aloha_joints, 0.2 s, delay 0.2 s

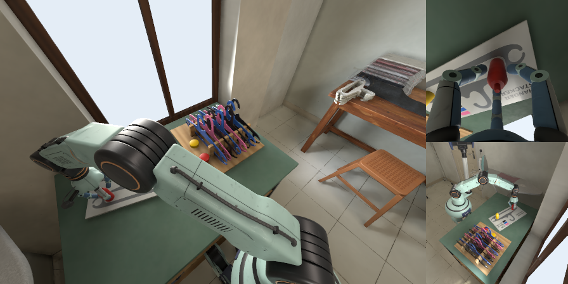R joints -34 47 62 -6 62 19, 509 357 67, -1 1 -100, 96 29 0, 42, tips 0 -29 146, 25 14 147, -25 14 147. Torso joints 182. Base. Camera 40 163 668, 52 -40 -75, -61 -80 0
[-0.591, 0.815, 1.086, -0.107, 1.087, 0.337, 0.29, 0.000, -0.029, 0.146, 0.025, 0.014, 0.147, -0.025, 0.014, 0.147, 0.182, 0.000, 0.000, 0.000]

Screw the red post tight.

[-0.594, 0.817, 1.083, -0.114, 1.090, -0.555, 0.29, 0.000, -0.029, 0.146, 0.025, 0.014, 0.146, -0.025, 0.014, 0.147, 0.182, 0.000, 0.000, 0.000]
